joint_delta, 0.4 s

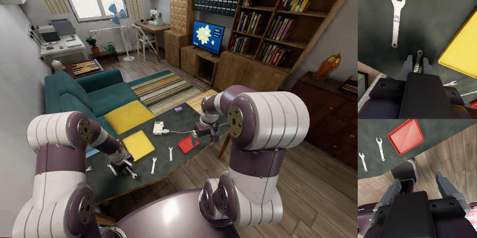R joints 17 -11 26 118 0 48 -17, 316 -267 182, 0 0 -100, 0 -100 0, 94. L joints -9 27 21 115 -1 17 40, 380 138 12, -1 0 -100, 51 -86 -1, 27. Torso joints 600. Base. Camera 17 -28 717, 65 -24 -73, -34 -94 0

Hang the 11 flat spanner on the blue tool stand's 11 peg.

L500503499497499502501493 B500500500
